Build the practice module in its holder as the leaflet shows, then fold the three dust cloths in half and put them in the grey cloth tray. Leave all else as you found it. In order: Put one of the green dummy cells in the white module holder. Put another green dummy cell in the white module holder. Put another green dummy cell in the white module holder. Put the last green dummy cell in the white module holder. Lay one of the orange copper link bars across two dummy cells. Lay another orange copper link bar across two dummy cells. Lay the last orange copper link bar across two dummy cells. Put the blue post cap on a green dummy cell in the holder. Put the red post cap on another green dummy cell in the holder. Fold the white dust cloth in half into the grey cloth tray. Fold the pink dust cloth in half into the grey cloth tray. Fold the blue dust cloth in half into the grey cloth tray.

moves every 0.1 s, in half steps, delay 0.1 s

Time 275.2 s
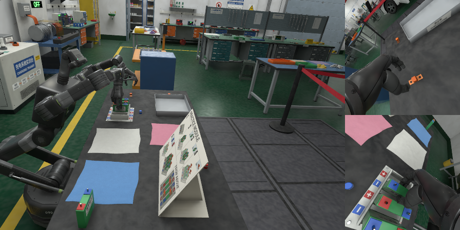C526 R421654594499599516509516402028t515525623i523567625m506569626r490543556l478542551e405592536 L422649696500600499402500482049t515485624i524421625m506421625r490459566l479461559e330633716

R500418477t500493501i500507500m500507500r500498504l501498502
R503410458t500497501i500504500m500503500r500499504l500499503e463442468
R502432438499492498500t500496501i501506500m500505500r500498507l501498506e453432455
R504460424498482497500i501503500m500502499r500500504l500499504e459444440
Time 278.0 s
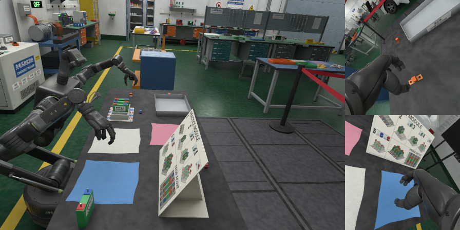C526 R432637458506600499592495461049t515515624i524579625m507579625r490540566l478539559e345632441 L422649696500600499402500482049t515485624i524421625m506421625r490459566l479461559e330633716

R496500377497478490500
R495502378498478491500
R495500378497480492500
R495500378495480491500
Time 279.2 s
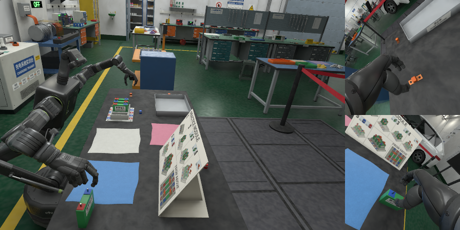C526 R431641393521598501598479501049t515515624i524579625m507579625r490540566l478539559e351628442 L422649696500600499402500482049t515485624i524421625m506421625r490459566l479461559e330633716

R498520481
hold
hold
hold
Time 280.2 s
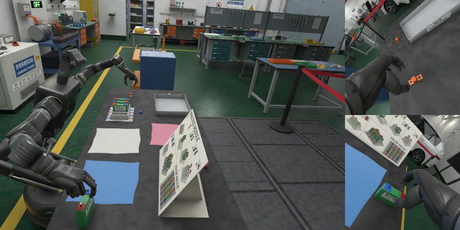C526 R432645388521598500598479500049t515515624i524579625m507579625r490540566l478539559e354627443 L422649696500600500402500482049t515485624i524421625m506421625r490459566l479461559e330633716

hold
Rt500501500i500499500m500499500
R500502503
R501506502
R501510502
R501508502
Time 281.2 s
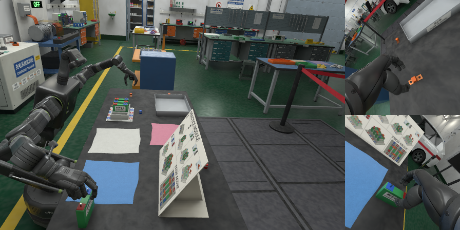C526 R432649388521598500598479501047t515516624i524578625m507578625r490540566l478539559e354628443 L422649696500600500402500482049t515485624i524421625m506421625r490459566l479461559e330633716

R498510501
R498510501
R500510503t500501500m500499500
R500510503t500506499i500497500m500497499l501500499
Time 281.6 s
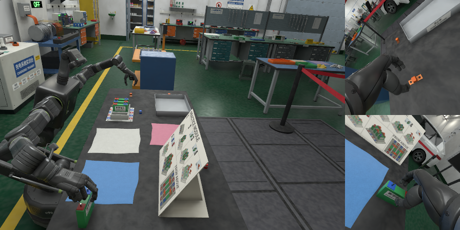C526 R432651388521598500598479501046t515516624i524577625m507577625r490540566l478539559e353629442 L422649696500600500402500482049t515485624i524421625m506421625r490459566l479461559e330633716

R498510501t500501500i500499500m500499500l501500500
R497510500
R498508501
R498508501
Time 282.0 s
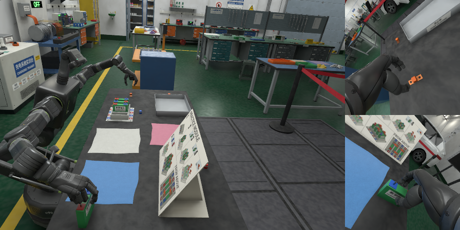C526 R433654388521598500598479501043t515518624i524576625m507576625r490540566l479539559e352630442 L422649696500600500402500482049t515485624i524421625m506421625r490459566l479461559e330633716

R498506501
hold
hold
hold
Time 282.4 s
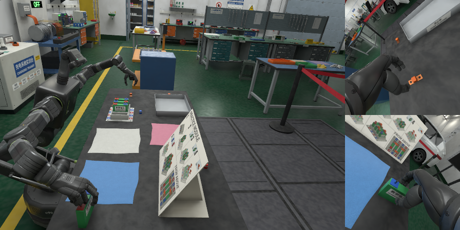C526 R433655388521598500598479501043t515518624i524576625m507576625r490540566l479539559e351631442 L422649696500600500402500482049t515485624i524421625m506421625r490459566l479461559e330633716

Rt500504500i500496500m500495500
Rt500505500i500495500
Ri500495500m500495500
Rt500503500i500499500m500498500
Rt499500500i500499500
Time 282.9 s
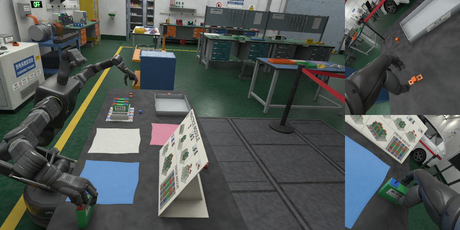C526 R433655388521598500598479501035t515522624i524572625m507571625r490540566l479539559e351631442 L422649696500600500402500482049t515485624i524421625m506421625r490459566l479461559e330633716

Rt500503499i500498499m500498499
Rt501509498i499495499m500495498r500500498l500500498
Rt500503500i500497500m500496500r500500501l500500501
Rt500499501i500498501m500497501r500500501
Rt500496501i500498501m500502501
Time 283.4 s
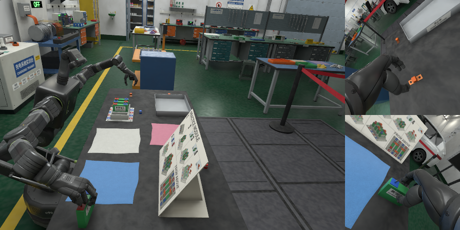C526 R433655388521598500598479501026t515527624i523568625m507567624r490540565l479539558e351631442 L422649696500600500402500482049t515485624i524421625m506421625r490459566l479461559e330633716

Ri500496500
Ri500495500
Rt500503500i500499500m500499500
Rt500511498i499497499m500495499r500500498l500500498
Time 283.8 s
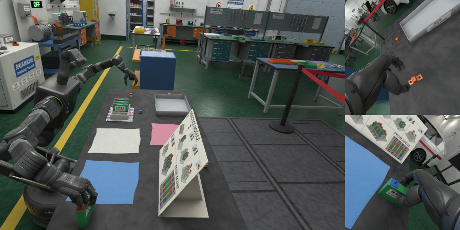C526 R433655388521598500598479501029t515523625i524565625m507569625r490540566l479539560e351631442 L422649696500600500402500482049t515485624i524421625m506421625r490459566l479461559e330633716

Rt501518495i499493497m499491497r500500497
Rt501519495i499490497m499491497l501500497
Ri499489497r500500497
Rt501518495m500492497r500500497l501500497
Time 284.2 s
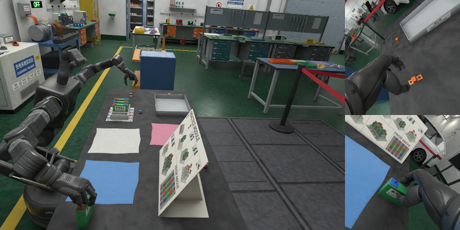C526 R433656388521598501598479501023t515528624i524565625m506566625r490540564l479539558e351631442 L422649696500600500402500482049t515485624i524421625m506421625r490459566l479461559e330633716

Ri498489497r500500497
Rr500500497l500500498
Rr500500497l500500498
hold
Rr500501498l500501498
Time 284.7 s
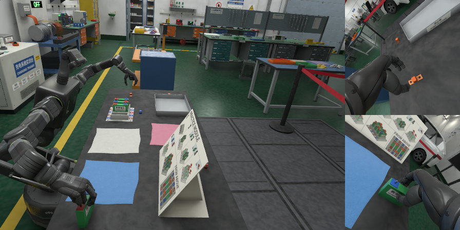C526 R433655388521598501598479501022t515527624i523565625m506565625r490540559l479540554e351631442 L422649696500600500402500482049t515485624i524421625m506421625r490459566l479461559e330633716

hold
R498492501
R498488501r499501499l500501499
R498484501
R498480504
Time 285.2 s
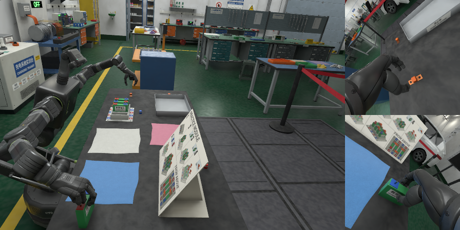C526 R433655388521598501598479501022t515527624i523564625m506565624r490541557l478541552e351631442 L422649696500600500402500482049t515485624i524421625m506421625r490459566l479461559e330633716

R498480504i499490497r500501499l500501499
R498480504
R497484502
hold
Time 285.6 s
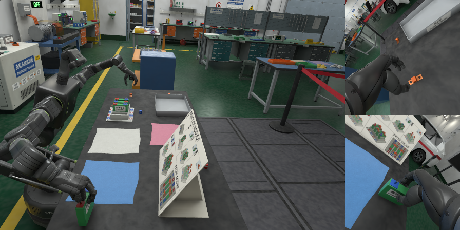C526 R433652388521598500598479501022t515527624i523564625m506565624r490542556l478542551e352630442 L422649696500600500402500482049t515485624i524421625m506421625r490459566l479461559e330633716

hold
hold
R500486520
R500476540t503519495r500501500
R500466568
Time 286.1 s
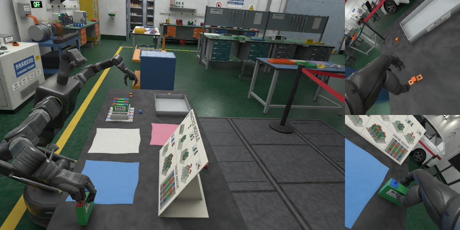C526 R433652389521598501598479501022t514527624i523564625m506565624r490542556l478542551e352630442 L422649696500600500402500482049t515485624i524421625m506421625r490459566l479461559e330633716

R499464584
R498470590500496500500
R500480586500490500500
R500486578501480502500
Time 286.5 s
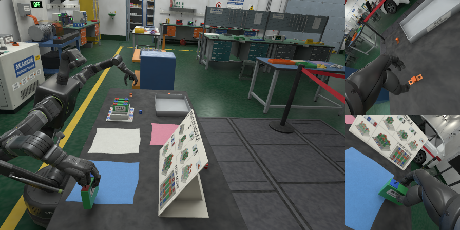C526 R433646403521598500598479502022t515527624i524564625m506565624r490543556l478542551e342635441 L422649696500600500402500482049t515485624i524421625m506421625r490459566l479461559e330633716

R500490576501474502500e493508498
R499490581501470502500e494510499
R499490591500472500500e492512499
R498488600500472500500e490508500
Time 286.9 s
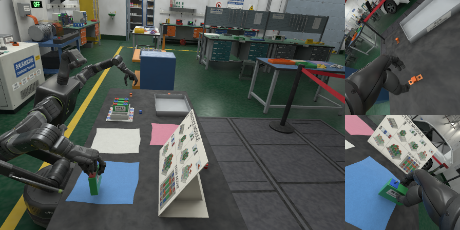C526 R433645418520598503597480516022t515527624i524564625m506565624r490543556l478542551e339637441 L422649696500600500402500482049t515485624i524421625m506421625r490459566l479461559e330633716

R497490601500472500500e491506502
R497492601501472502500e496502501
R500492601501472502500e501500502
R501492600503472500500e506498501
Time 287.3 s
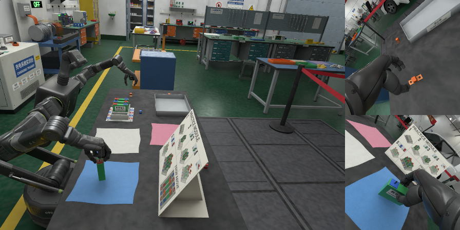C526 R433644437519598506592480533022t515527624i524564625m506565624r490543556l478542551e338638441 L422649696500600500402500482049t515485624i524421625m506421625r490459566l479461559e330633716

R501492600500472500500e508496501
R500490601500474500500e511492501
R500490601500474500500e514490502
R500490601503472500500
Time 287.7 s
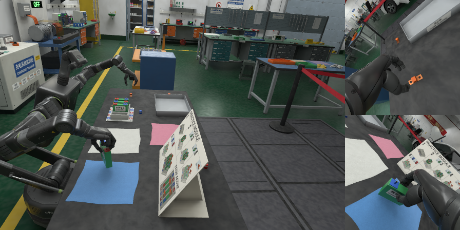C526 R434643456517598509585481549022t515527624i524564625m506565624r490543556l478542551e339637441 L422649696500600500402500482049t515485624i524421625m506421625r490459566l479461559e330633716

R500492601501472502500
R498490600500472500500
R498490600500472500500
R498490600502472499500
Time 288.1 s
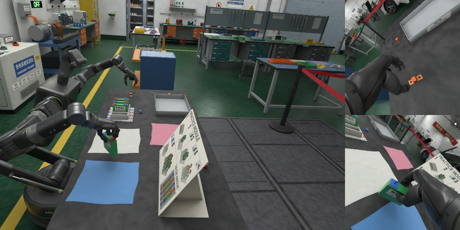C526 R434642475514598512575481564022t515527624i524564625m506565624r490543556l478542551e343635441 L422649696500600500402500482049t515485624i524421625m506421625r490459566l479461559e330633716

R500492601500472500500e539476508
R496492599500472500500e539472508
R493492599501472502500e539470508 Le497494500
R487494598501474502500e541476511
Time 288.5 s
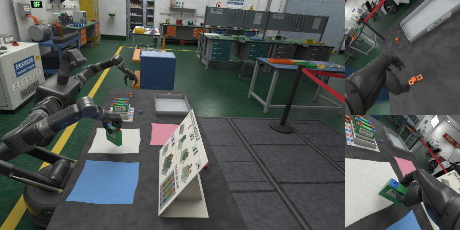C526 R434641494512598514562481576022t515527624i524564625m506565624r490543556l478542551e350631442 L422649696500600499402500482049t515485624i524421625m506421625r490459566l479461559e330632716

R487492598500474500500e544476514
R484492598500472500500e544472514
R483490599502472499500
R482492597503472500500
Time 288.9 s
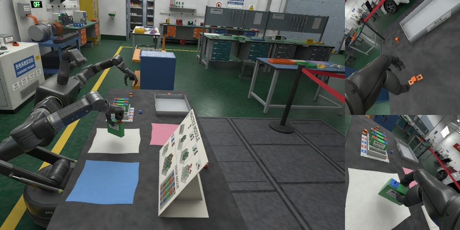C526 R432641513508598516547482586022t515527624i524564625m506565624r490543556l478542551e358626444 L422649696500600499402500482049t515485624i524421625m506421625r490459566l479461559e330633716

R483494599501472502500
R484494598500472500500
R483492599500472500500e562468535
R483492599500472500500t502520494m500494498e559464538
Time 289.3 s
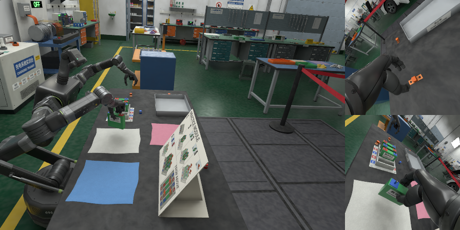C526 R429640532505598518531482593022t515527624i524564625m506565624r490543556l478542551e369620449 L422649696500600499402500482049t515485624i524421625m506421625r490459566l479461559e330633716

R483492599500472500500e565466546
R484494598502472499500e566472550
R484494593503472500500e567474557
R485494582501470502500
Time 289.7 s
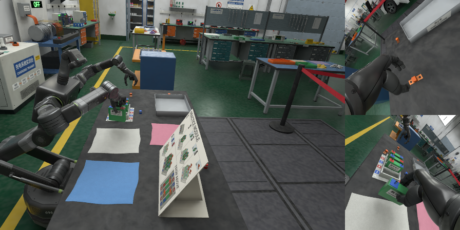C526 R426639551501598518513482598022t515527624i524564625m507565625r490543556l478542551e381614457 L422649696500600499402500482049t515485624i524421625m506421625r490459566l479461559e330633716

R488494570501470502500
R489498571500478500500
R488500580
R488504583502496499500e539480554
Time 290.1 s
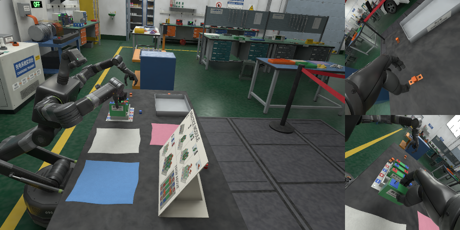C526 R424639566497598518495482598022t515527624i524564625m507565625r490543556l478542551e393611468 L422649696500600499402500482049t515485624i524421625m506421625r490459566l479461559e330633716

R489508574e532482548
R493508556e525484542
R495506539
R497502520
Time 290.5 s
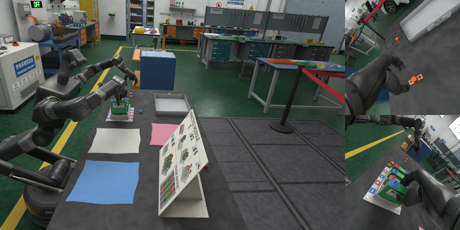C526 R422641581497598518493482598022t515527624i524564625m507565625r490543556l478542551e399608477 L422649697500600499402500482049t515485624i524421625m506421625r490459566l479461559e330633716

hold
hold
hold
hold
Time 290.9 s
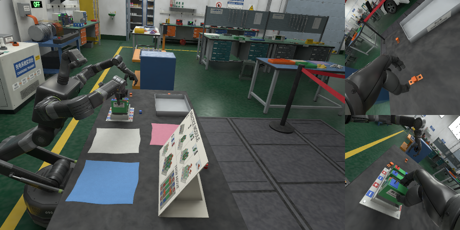C526 R422642584497598518493481598022t515527624i524564625m507565625r490543556l478542551e400607479 L422649696500600499402500482049t515485624i524421625m506421625r490459566l479461559e330633716

hold
R499496496
R498496494
hold
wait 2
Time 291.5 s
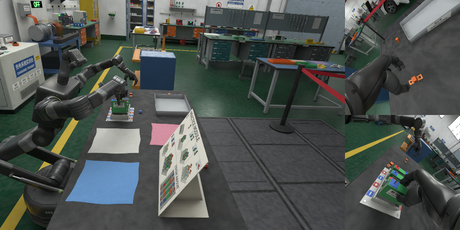C526 R422642583497598518493481598022t515527624i524564625m507565625r490543556l478542551e400607479 L422649696500600499402500482049t515485624i524421625m506421625r490459566l479461559e330633716

hold
R499500498
R499506498499498498500
R499510498
R499510498499498498500
R499508498
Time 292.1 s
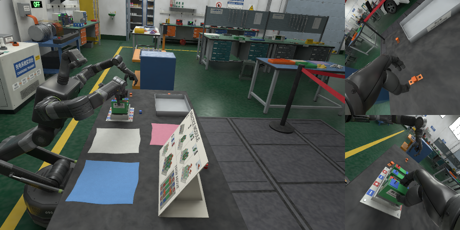C526 R422643583498598518492482598022t515527624i524564625m507565625r490543556l478542551e401608479 L422649696500600499402500482049t515485624i524421625m506421625r490459566l479461559e330633716

R498508497500498500500
R498510497
R498510497
R499510498
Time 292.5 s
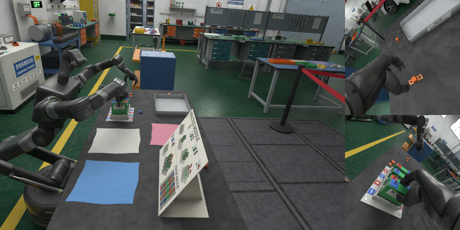C526 R422646583497598517491482598022t515527624i524564625m507565625r490543556l478542551e401609479 L422649696500600499402500482049t515485624i524421625m506421625r490459566l479461559e330633716

R499508498
R499508498
R498508497
R498510497
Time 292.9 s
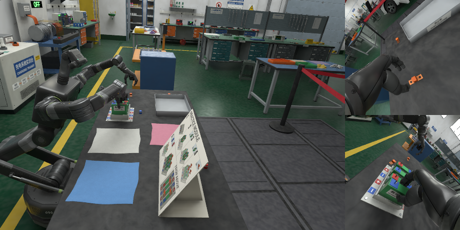C526 R422648583497598517491482598022t515527624i524564625m507565625r490543556l478542551e401610479 L422649696500600499402500482049t515485624i524421625m506421625r490459566l479461559e330633716

R498510497
R499510498
R499510498
R499510498
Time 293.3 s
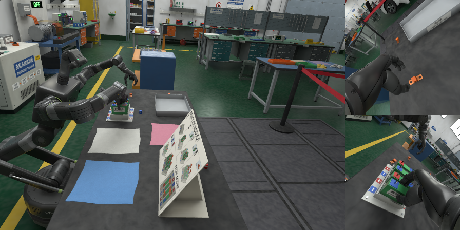C526 R422651583497598518491482598022t515527624i524564625m507565625r490543556l478542551e402612478 L422649696500600499402500482049t515485624i524421625m506421625r490459566l479461559e330633716

R498508497
R499496498
hold
hold
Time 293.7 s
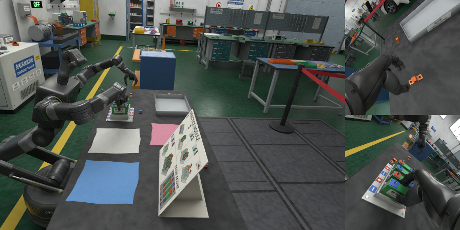C526 R422652583498598518491482598022t515527624i524564625m507565624r490543556l478542551e402613478 L422649696500600499402500482049t515485624i524421625m506421625r490459566l479461559e330633716

hold
R496496498
hold
R496498498t502514496i499493498m499495499
Rt501504499i500498500m500499500
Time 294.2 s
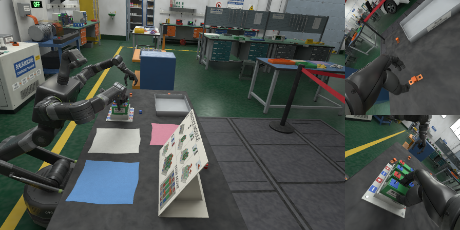C526 R422652583497598518491482598022t515527624i524564625m507565624r490543556l478542551e402612478 L422649696500600499402500482049t515485624i524421625m506421625r490459566l479461559e330633716

R498498497t500499500i500501500m500501500
R499498496t500499500i500501500m500502500
R499498496t500501500m500500499
R499498496t500500499m500501500
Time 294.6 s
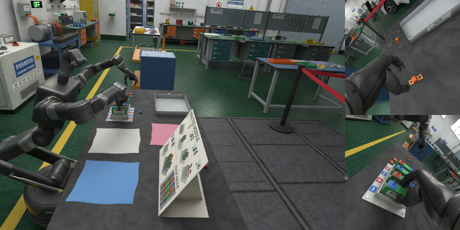C526 R422652583498598518491482598026t515525625i524566626m507566625r490543556l478542551e402612478 L422649696500600499402500482049t515485624i524421625m506421625r490459566l479461559e330633716

R498498494t500497500i500503500m501504500
Rt500496500i500504500m501504500
Rt500497500m500504500
hold
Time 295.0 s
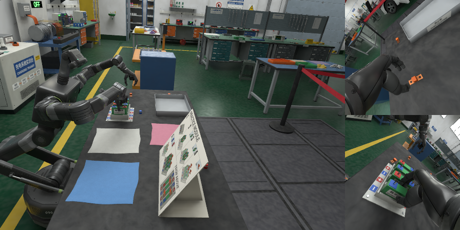C526 R422652582497598518491482598032t515523624i524570626m507570625r490543556l478542551e402613478 L422649696500600499402500482049t515485624i524421625m506421625r490459566l479461559e330633716

Ri500499500
Rt500499500i500500499m500502500
R499484498m500503500r500498504l500500503
R500464497i500502500m500504501r500499504l500499504
R503438485t500497500i500505500m499507500r500498507l501497506
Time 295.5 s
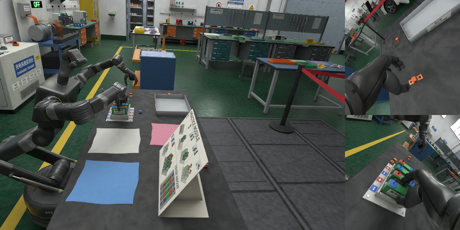C526 R422651582497598517491482598035t515521624i524571625m507572624r490542557l478542552e402613478 L422649696500600499402500482049t515485624i524421625m506421625r490459566l479461559e330633716

R503420468t500499500i500503500m499500500l500498503e483476488
R506426452500506500500t500496500i500504500m500501500r500499505e473476478
R507450444497514500500t500498500i500501500m500499500r500500502l500500502e467478470
R510478441494524502500t500497500i500502500m500502500r500500502
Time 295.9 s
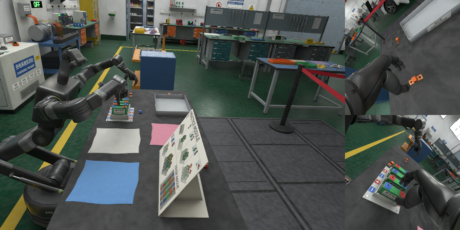C526 R423638578498598518492482598040t515519624i524575625m506575625r490540564l478540557e398608476 L422649696500600499402500482049t515485624i524421625m506421625r490459566l479461559e330632716

R514488439494532502500t500499500m500501500
R514492433494538502500t500498500i500502500m500501500l501500501
R515494425494538502500t500499500
R517494421492538503500m500501500e450496458
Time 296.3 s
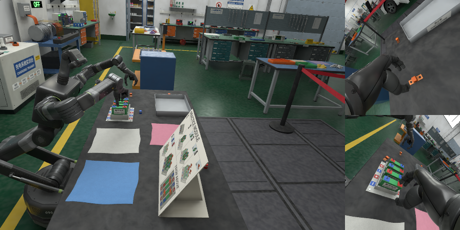C526 R426635566500599514511486598044t515517624i524577625m506577625r490540566l478540559e391607468 L422649696500600499402500482049t515485624i524421625m506421625r490459566l479461559e330633716

R519494420492538503500l500499501e451496462
R519494420491540502500t500499500i500501500e451500462
R519492420493538500500e454502467
R519494420491538502500m500501500
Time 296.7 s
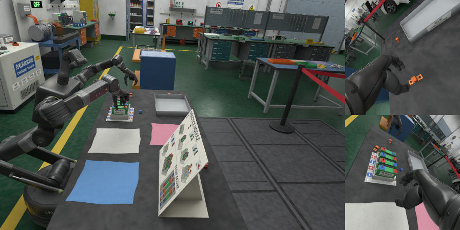C526 R430635551501600510536490593046t515516624i524577625m506578625r490540566l479539560e381607460 L422649696500600499402500482049t515485624i524421625m506421625r490459566l479461559e330633716

R519494420492538503500
R519496420492540503500t500499500i500501500
R519494420494540502500
R518494425493536500500
